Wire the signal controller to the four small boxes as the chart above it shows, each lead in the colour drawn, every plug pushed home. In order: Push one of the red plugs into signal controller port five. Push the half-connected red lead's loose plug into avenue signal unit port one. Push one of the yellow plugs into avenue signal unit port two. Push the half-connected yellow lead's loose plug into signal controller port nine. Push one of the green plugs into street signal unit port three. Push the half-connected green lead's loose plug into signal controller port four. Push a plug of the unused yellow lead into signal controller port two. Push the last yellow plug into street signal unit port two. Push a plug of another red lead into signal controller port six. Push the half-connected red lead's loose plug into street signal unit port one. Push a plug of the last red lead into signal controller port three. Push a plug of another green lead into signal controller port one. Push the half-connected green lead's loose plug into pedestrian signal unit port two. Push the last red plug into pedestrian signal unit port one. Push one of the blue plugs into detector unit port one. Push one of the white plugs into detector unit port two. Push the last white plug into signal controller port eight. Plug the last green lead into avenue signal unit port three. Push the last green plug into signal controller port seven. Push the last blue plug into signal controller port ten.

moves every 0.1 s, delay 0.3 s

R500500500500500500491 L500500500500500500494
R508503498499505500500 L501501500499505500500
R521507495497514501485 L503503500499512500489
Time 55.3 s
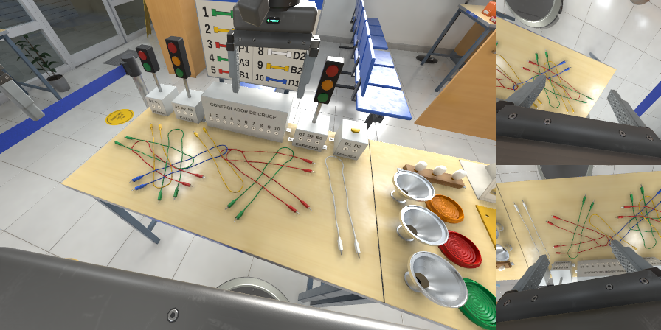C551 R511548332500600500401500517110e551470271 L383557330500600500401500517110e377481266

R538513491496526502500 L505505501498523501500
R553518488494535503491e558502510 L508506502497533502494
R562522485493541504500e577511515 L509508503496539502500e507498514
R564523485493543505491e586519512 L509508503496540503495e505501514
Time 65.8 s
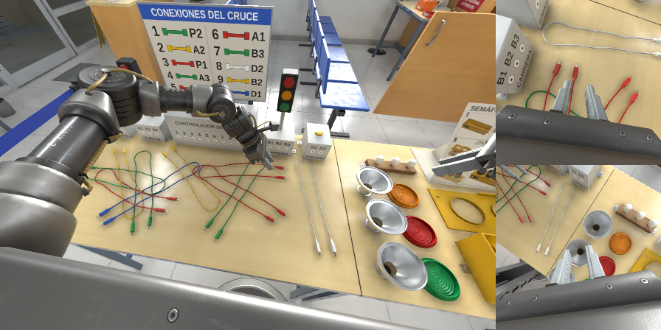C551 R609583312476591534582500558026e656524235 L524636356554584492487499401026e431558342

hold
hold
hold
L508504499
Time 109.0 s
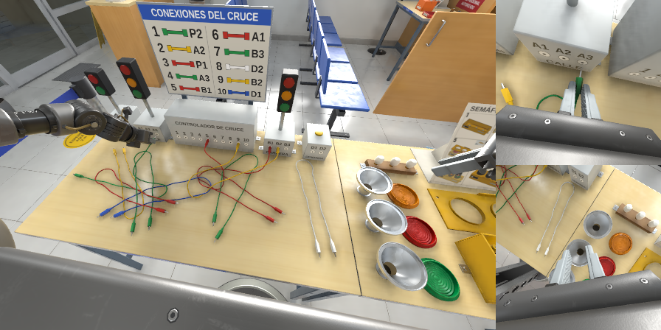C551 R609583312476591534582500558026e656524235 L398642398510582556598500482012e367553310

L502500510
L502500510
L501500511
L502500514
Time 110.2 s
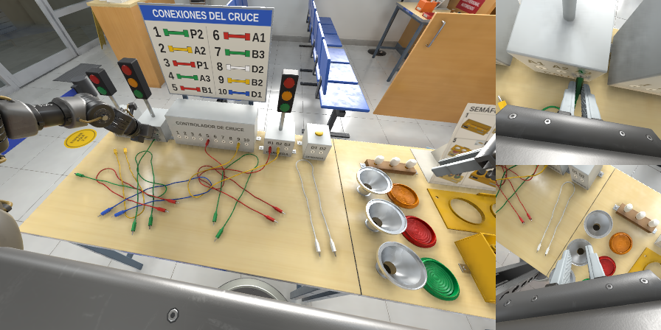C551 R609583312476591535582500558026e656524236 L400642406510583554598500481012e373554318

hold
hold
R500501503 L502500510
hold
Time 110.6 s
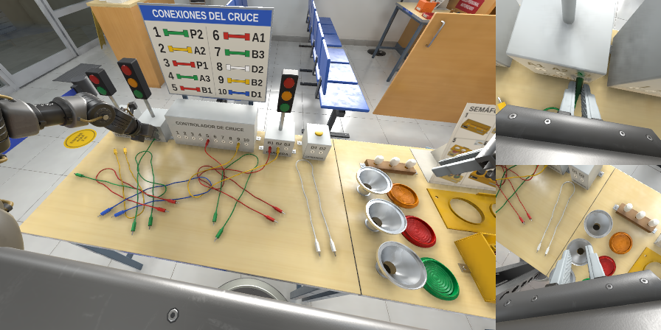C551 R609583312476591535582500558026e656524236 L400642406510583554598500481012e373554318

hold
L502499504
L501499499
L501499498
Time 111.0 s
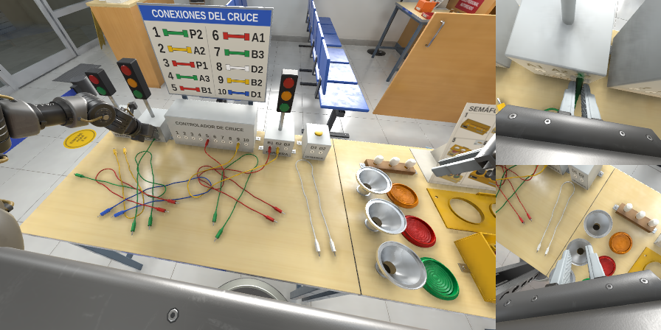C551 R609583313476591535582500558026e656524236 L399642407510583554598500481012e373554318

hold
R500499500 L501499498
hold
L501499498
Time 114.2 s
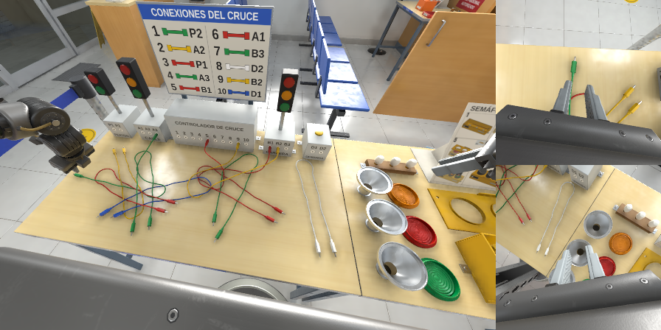C551 R609583312476591534582500558026e656524235 L342639358449584518532500595025e357550298

L500501500
hold
hold
L492504503
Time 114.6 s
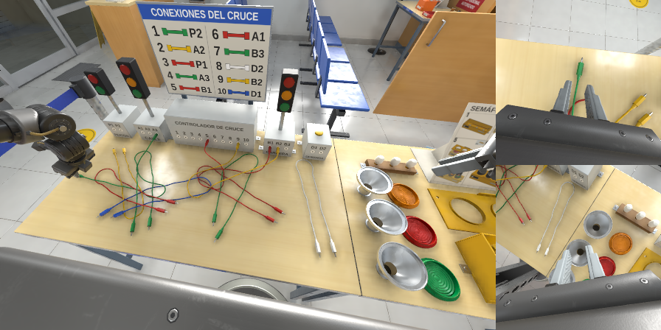C551 R609583312476591535582500558026e656524235 L342643358448584517531500595025e358552299

L483508505
L476515507
L476518508
L483519505
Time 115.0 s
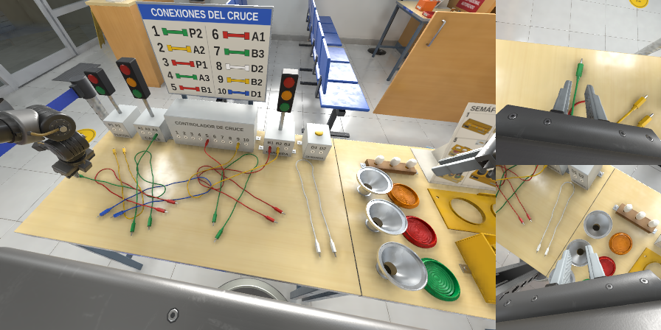C551 R609583312476591534582500558026e655524235 L339644359448584517531500595025e358553299

L493516502
L499509500
hold
hold
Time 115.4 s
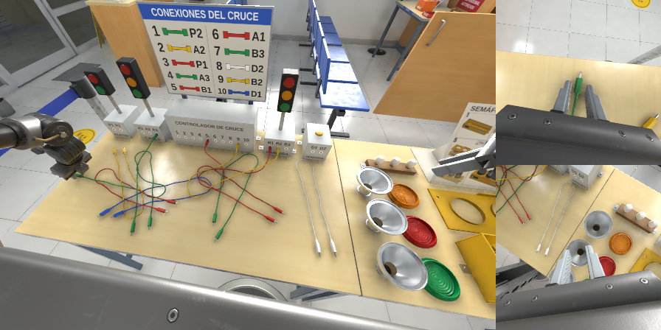C551 R609583312476591534582500558026e656524235 L332652361448584516531500595025e359556301

L500500500500500500475
hold
hold
hold
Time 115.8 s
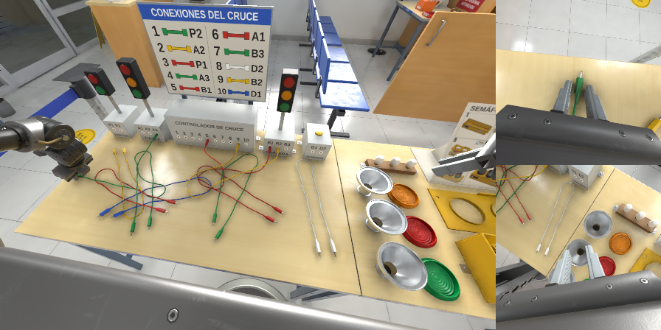C551 R609583312476591535582500558026e656524235 L332652361448584517531500595025e359556301

hold
hold
hold
hold
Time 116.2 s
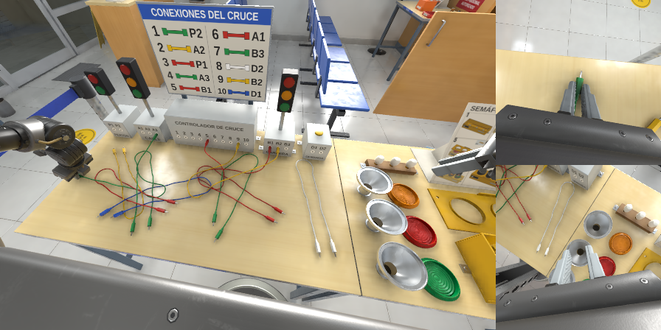C551 R609583312476591534582500558026e656524235 L332652361448584517531500595012e359556301

L501486500
L502471500
L507458502500502499500
L517456503500506500500
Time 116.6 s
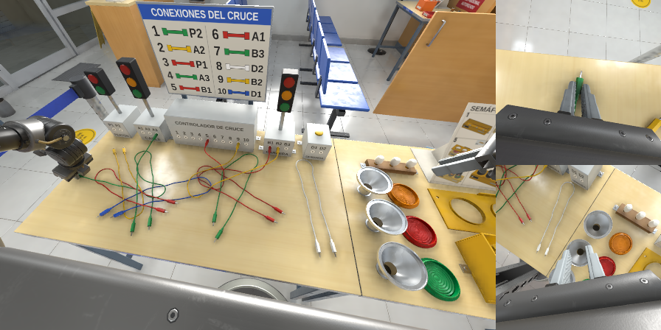C551 R609583312476591534582500558026e656524235 L332651361448584517531500595012e359556300

L538468509500514500500
L558486514500521501500
L571498517500525500500
L574500517500526500500
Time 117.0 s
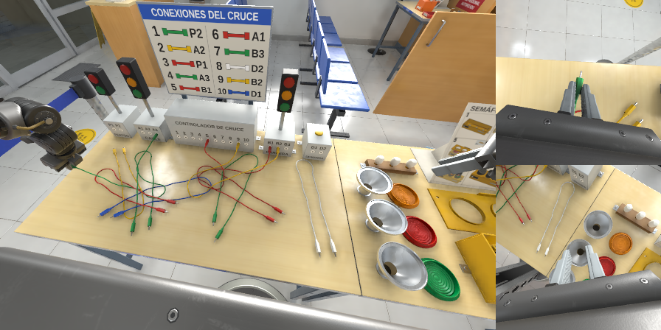C551 R609583312476591535582500558026e656524235 L339635363450584522539499592012e356550296

L573500516500526500500
L572500515500526500500e515496520
L573500515500527499500e516495523
L573499515500526499500
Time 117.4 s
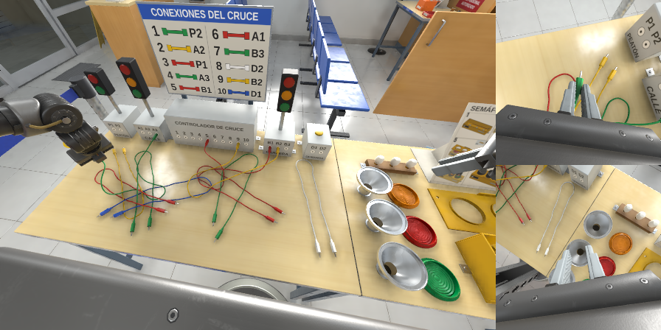C551 R609583312476591534582500558026e656524235 L368634369460583538569500573012e359550301

L574500514500527500500
L574499515500526500500
L573500514500526499500
L574500514500526499500e526501524
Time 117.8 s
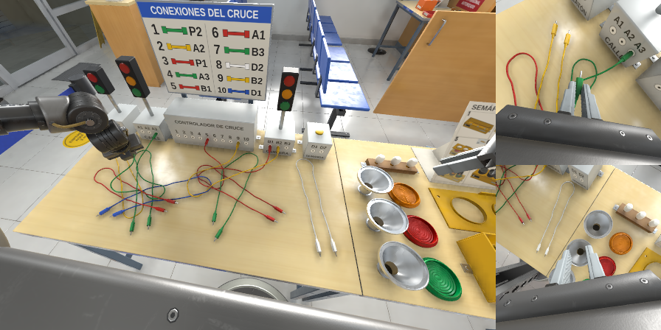C551 R609581312476591535582500558026e655523235 L398633374476583550591500542012e367547311

L573499513500526499500e527500524
L572501514500526500500e531499524
L562508518500522500500
L548514522500517499500
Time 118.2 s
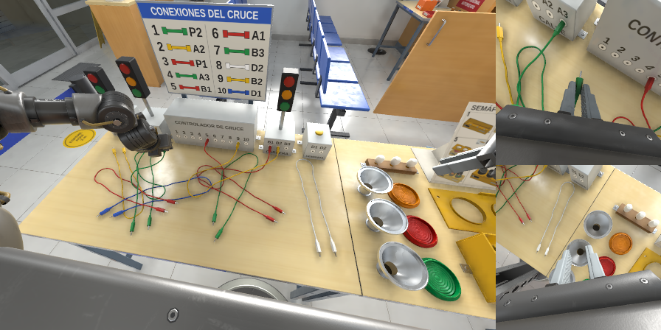C551 R609583312476591534582500558026e656524235 L428634379496583555600500508012e378549321

L528518521500509499500
L512516518501504499500
L502510511
hold
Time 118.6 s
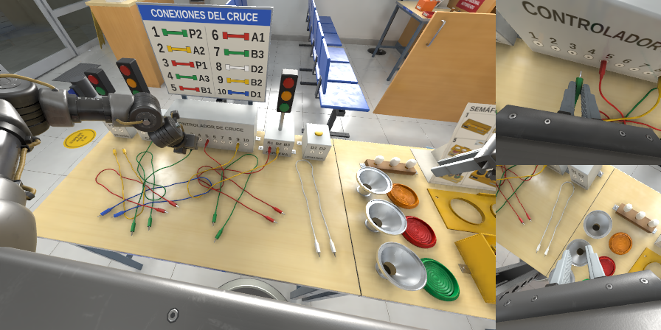C551 R609583312476591534582500558026e655524235 L448639387509584554599500483012e389552329

L499500500
hold
hold
hold
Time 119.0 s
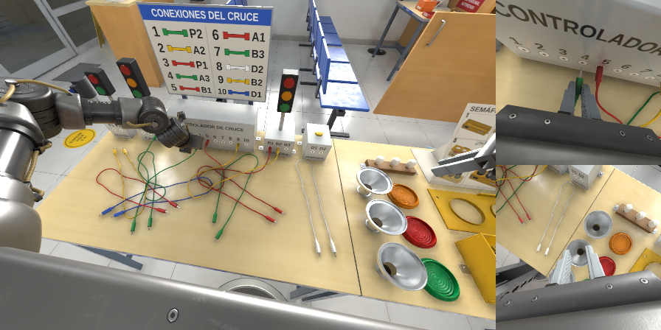C551 R609583312476591534582500558026e656524235 L449642390510583555598500482012e390555330

hold
L500500505
L501500510
L502500511
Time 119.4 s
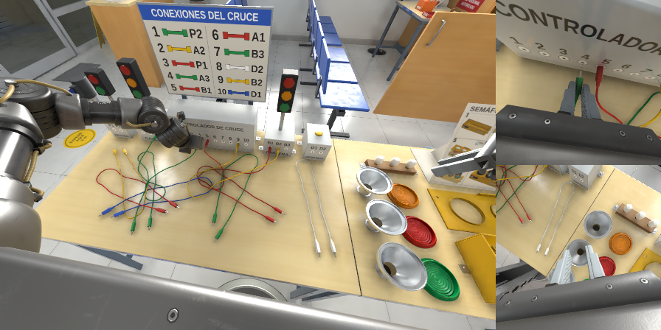C551 R609583312476591534582500558026e656524235 L449642389510583555598500482012e390555330

L502500510
L502500510
L501499511
L502499513500500500500
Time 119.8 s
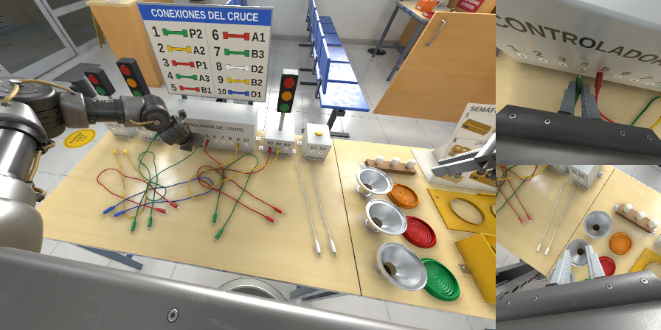C551 R609583312476591534582500558026e656524235 L449642393510583555598500482012e392555330

L502500515
hold
L501500510
hold
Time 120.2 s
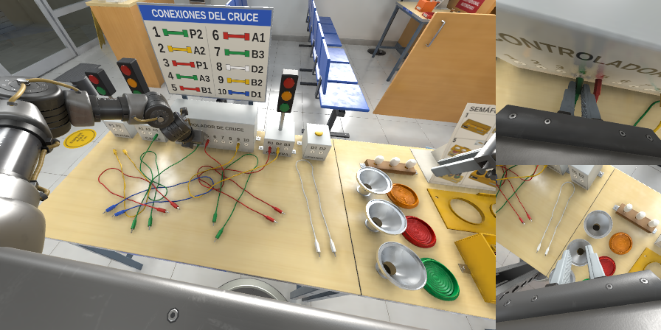C551 R609583313476591535582500558026e656524236 L450642397510584553598500482012e395555333

hold
L500500502
L499499498
L499499497
hold
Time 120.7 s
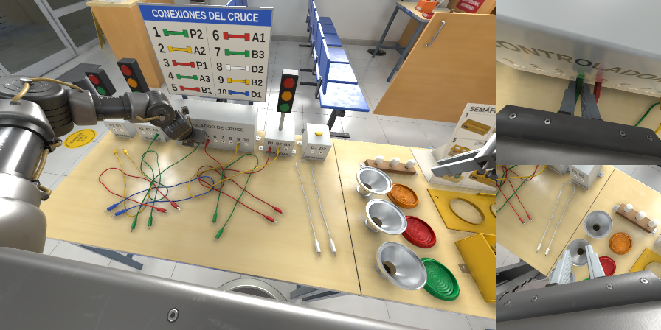C551 R609583313476591535582500558026e656524236 L450642397510584553598500482012e395555333

L500499498
hold
R500500500 L500499498
L499499498500500500513
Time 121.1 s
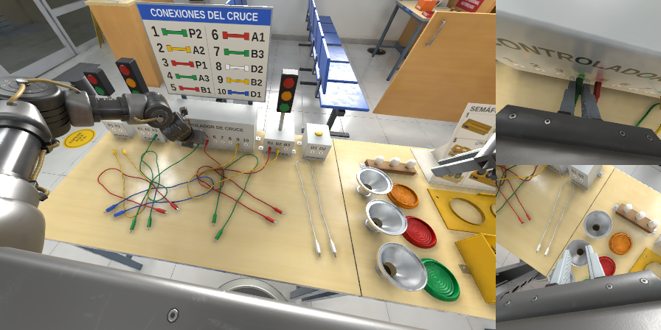C551 R609583312476591534582500558026e656524235 L450642396510583554598500482012e394555331

hold
hold
L500499498
hold
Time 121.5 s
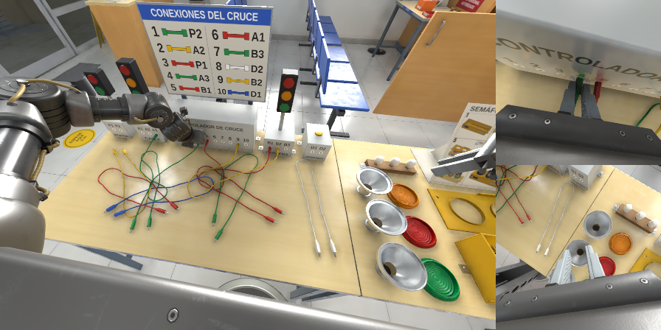C551 R609583312476591534582500558026e656524235 L450642396510583555598500482015e394555331

R500500500
hold
hold
hold
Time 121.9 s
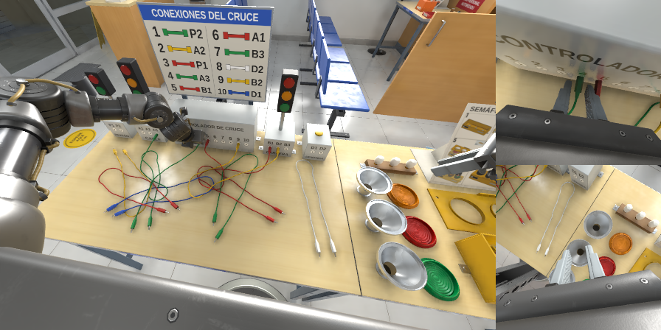C551 R609583312476591534582500558026e656524235 L450642396510583555598500482025e394555331

L499487494
L497475487
L487468475500497500500e481477489
L473472466500493500500e474478484
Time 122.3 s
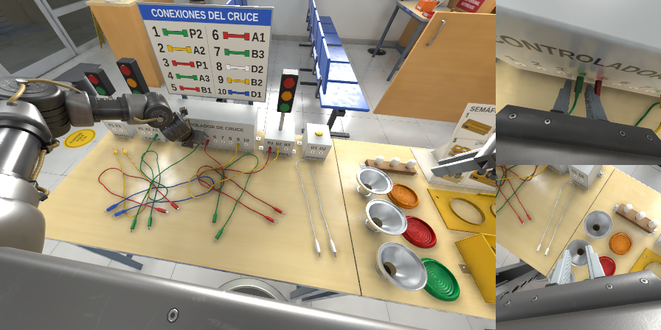C551 R609583312476591534582500558026e656524235 L450640395510583554598500482025e393554331

L452484473499485500500
L435497488499478500500
L426506499499474500500
L425508501499474500500
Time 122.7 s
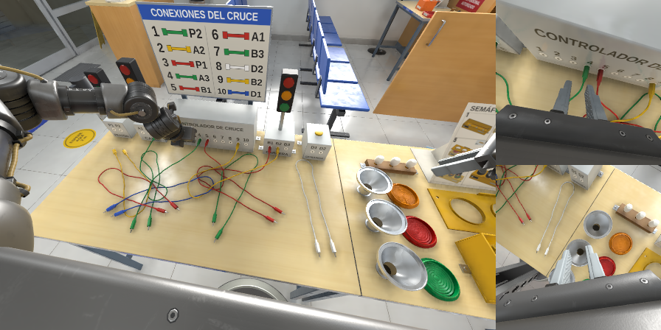C551 R608583312476591534582500558026e655524235 L439629385505583555600500492025e383546325

L425507500500474501500e480501481
L426506498500474501500e483500484
L427505498500474500500
L429508497499475500500
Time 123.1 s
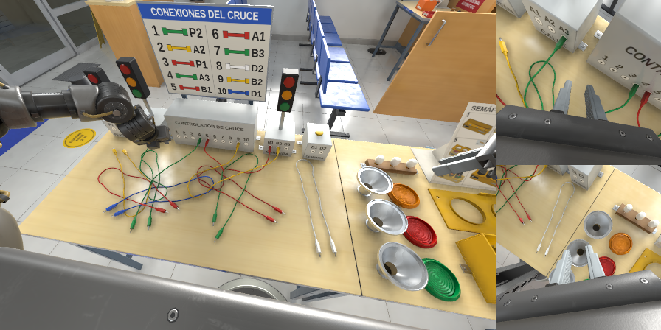C551 R609583312476591534582500558026e656524235 L410631385485584553596500527025e373548317

L434513498500477501500
L446518498500480501500
L468521499500488500500
R501500500 L487520500500495500500
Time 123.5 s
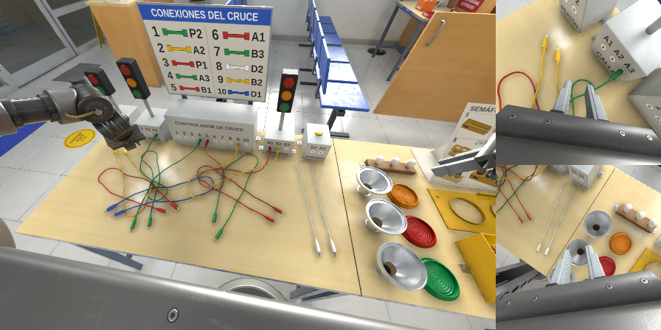C551 R609583312476591535582500558026e656524235 L381635385468584544581500559025e367550311

L498513500
hold
hold
hold
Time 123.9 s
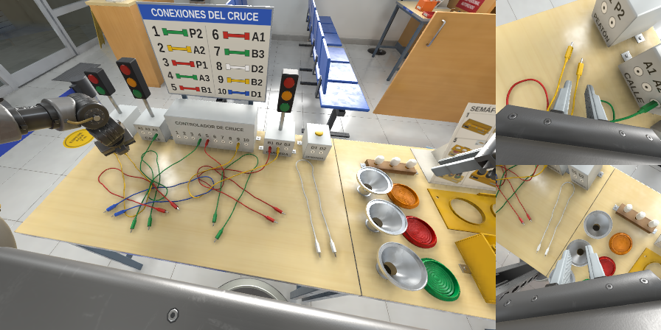C551 R609583312476591534582500558026e656524235 L373643384464584540574500567025e368554312

L494504506
L488509513
L483515518
L483519518e510508510
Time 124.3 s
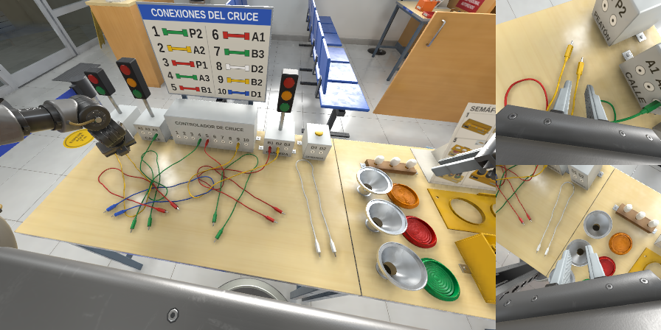C551 R609583312476591535582500558026e656524235 L372643385464584540574500567025e368554312

L488519513
L495515506
L499508501
L500503499
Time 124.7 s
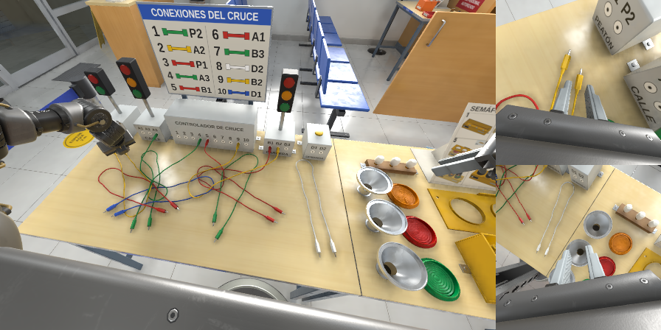C551 R609583312476591534582500558026e656524235 L366650392463584540574500567025e372557315

hold
hold
hold
L500500500500500500475
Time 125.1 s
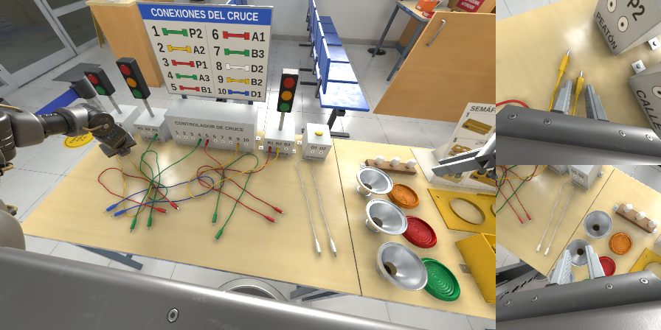C551 R609583312476591534582500558026e656524235 L366652392464584540574500567025e372559316

hold
hold
hold
hold
L500499500
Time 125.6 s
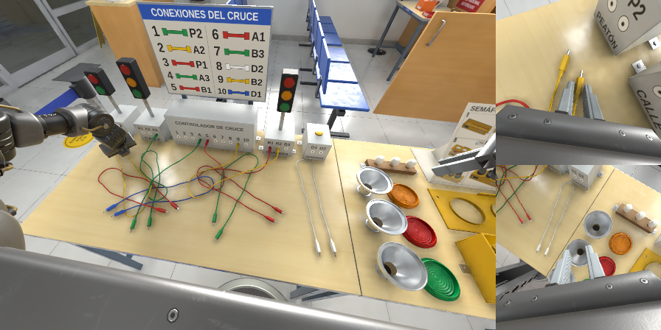C551 R609583312476591534582500558026e656524235 L366652392464584540574500567012e372559316

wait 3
L500488500
L501475500
L504460500500502500500
L511456499500505500500
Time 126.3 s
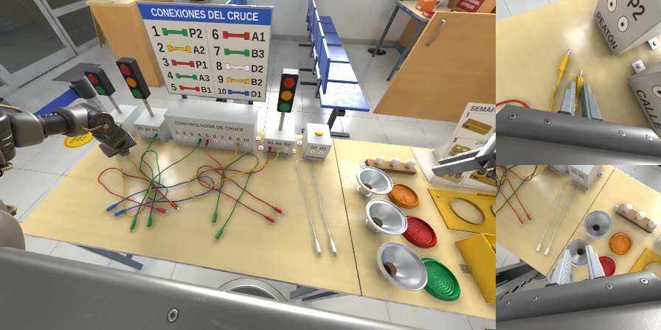C551 R609583312476591534582500558026e656524235 L366651392463584540574500567012e372558316

L532467498500513500500
L554484497500522500500e496489496
L566496495500527500500e499493501
L569498495500528500500
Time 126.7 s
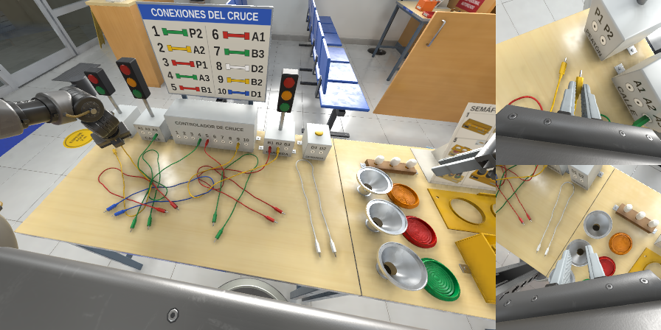C551 R609583313476591534582500558026e656524235 L371636392467584544579499561012e368551312

L570499493500529500500
L570499493500529500500
L570500493500528499500
L569501495500528499500e513499513
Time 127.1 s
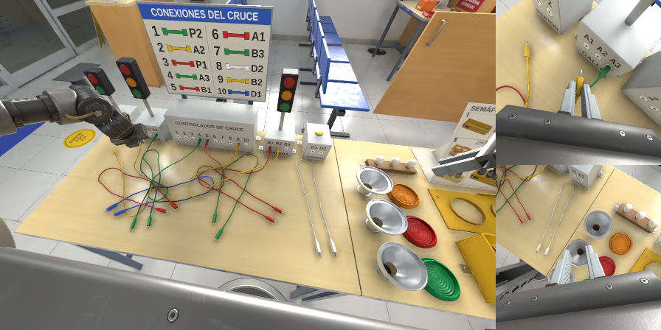C551 R609583312476591534582500558026e656524235 L398634389485583553596501526012e369549313

L557508502499523499500
L545516510500518499500
L526519514500510499500
L511516514
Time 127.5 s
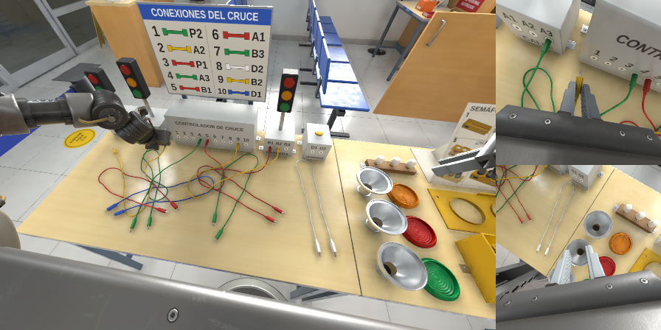C551 R609583313476591535582500558026e656524235 L425635387505583555599500489012e374549318

L502509509
hold
hold
hold
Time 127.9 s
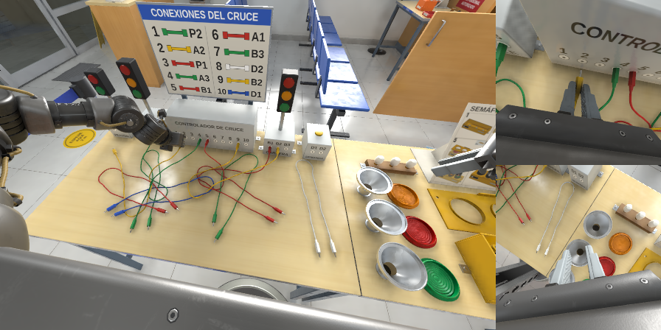C551 R609583312476591534582500558026e656524235 L432642392511584554598500481012e379553322

hold
L500500505
L500500510
L501500511
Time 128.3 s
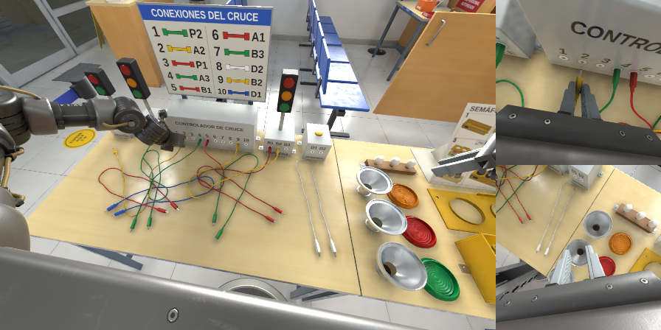C551 R609583312476591534582500558026e656524235 L432642392511583554598500481012e379553322

L502500509
L502500510
L502500511
L501500513
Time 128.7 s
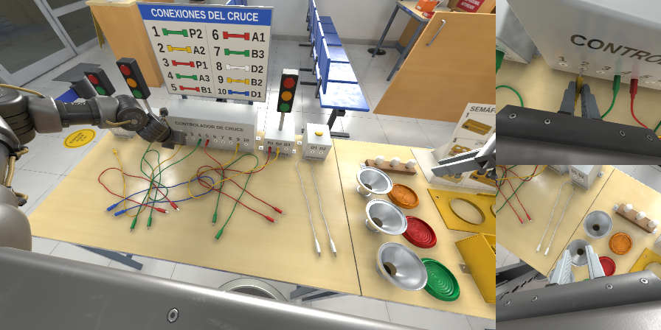C551 R609583312476591534582500558026e656524235 L432642396511583554598500481012e381554324

L502500514
L501500512
L501500510
hold
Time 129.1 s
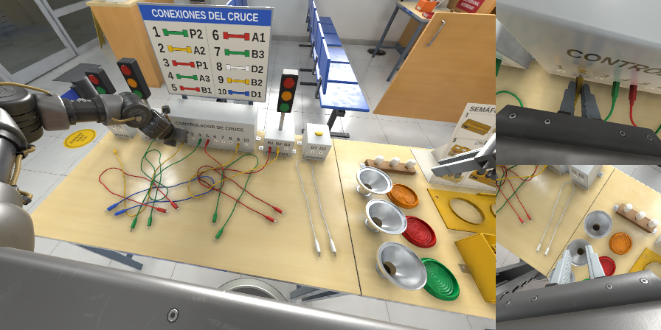C551 R609583313476591535582500558026e656524236 L433642400511584553598500480012e384554327

hold
L500500502502500500500
L499499498
L499499497501500500500
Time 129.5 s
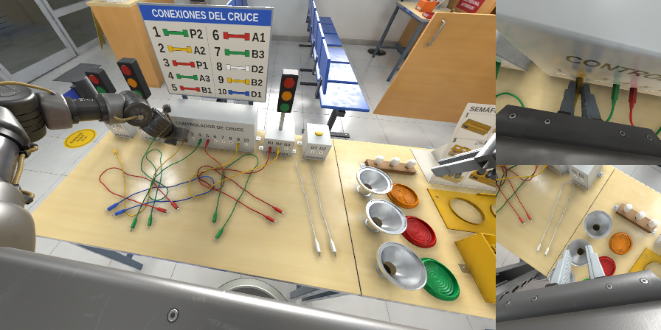C551 R609583313476591535582500558026e656524236 L433642400511584553598500480012e385554327

hold
hold
hold
L500499498
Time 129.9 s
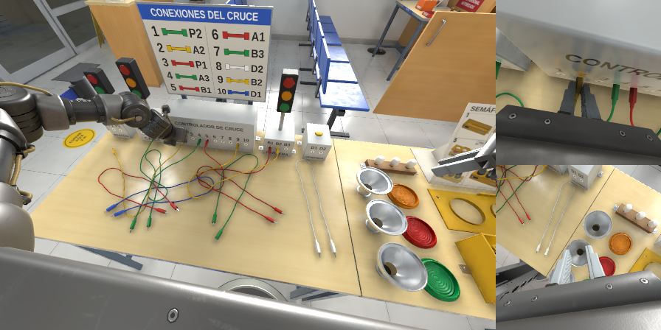C551 R609583312476591534582500558026e656524235 L433642399511584554598500481012e383554325

L500499498500500500513
hold
hold
L500499498
hold
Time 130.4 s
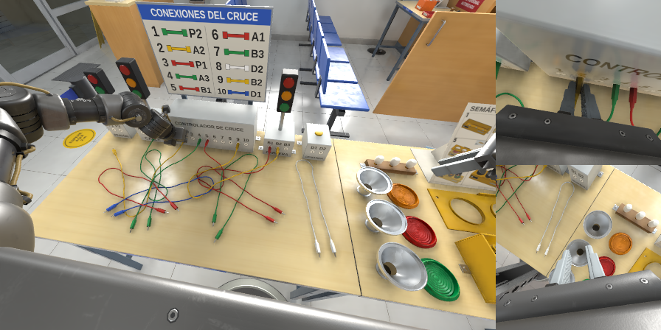C551 R609583312476591534582500558026e656524235 L433642399511584554598500481012e384554325

hold
hold
hold
hold
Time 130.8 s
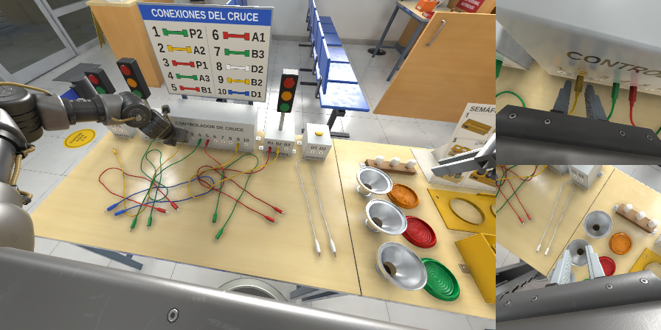C551 R609583312476591535582500558026e656524235 L433641399510584554598500481025e383554325

L499488495
L497477488e490483493
L489468475500498500500
L477471465500494500500
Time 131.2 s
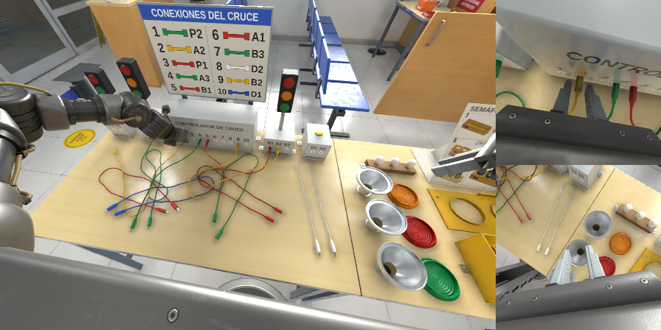C551 R609583312476591534582500558026e656524235 L433640398510584554598500481025e383553325

L457482472500487500500
L440497486500480500500
L429506495499476500500
L428508497499475500500e482503481
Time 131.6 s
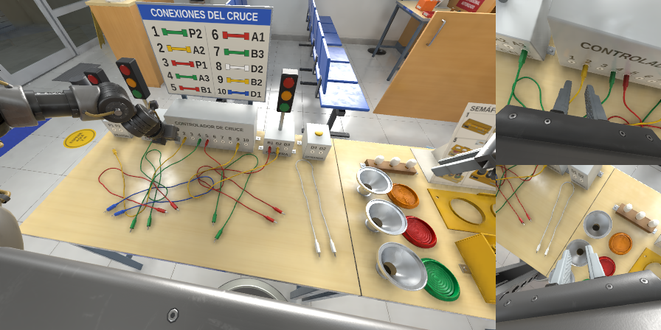C551 R609583313476591535582500558026e655524235 L424629388506583555599500489025e372547317

L429507497500475500500e485501482
L430505496500476500500
L429505496500475501500
L432507496500476501500
